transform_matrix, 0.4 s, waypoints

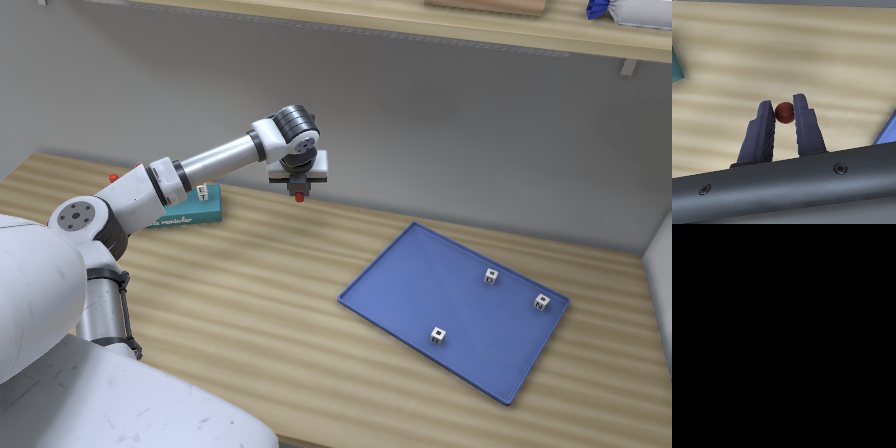R 871 85 162, 37 17 -91, 41 -91 0, 19. Base. Camera 91 -289 867, 69 26 -68, 36 -93 2
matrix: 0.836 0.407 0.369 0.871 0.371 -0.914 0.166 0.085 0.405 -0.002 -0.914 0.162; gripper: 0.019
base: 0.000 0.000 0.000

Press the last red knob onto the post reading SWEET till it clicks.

matrix: 0.803 0.476 0.358 0.885 0.434 -0.879 0.196 0.237 0.408 -0.002 -0.913 0.182; gripper: 0.000
